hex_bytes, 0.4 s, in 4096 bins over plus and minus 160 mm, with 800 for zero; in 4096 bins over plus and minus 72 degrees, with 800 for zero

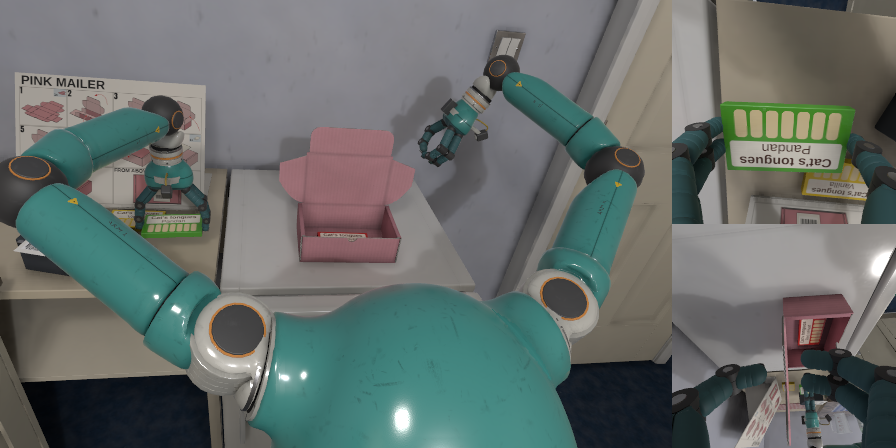R 246 421 945, -53 84 -6, 11 0 -99, 28, tips 0 -23 129, 12 22 131, -12 22 131. L -282 560 794, 0 100 1, -98 0 -19, 114, tips 0 68 146, 12 -63 147, -12 -63 147. Base. Camera 627, 6 55 83, 99 -11 0

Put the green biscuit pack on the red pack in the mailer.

800800800800800800C5E80080080080080080080080080082B41E60E80580082236D800800800800800800800800800800800800
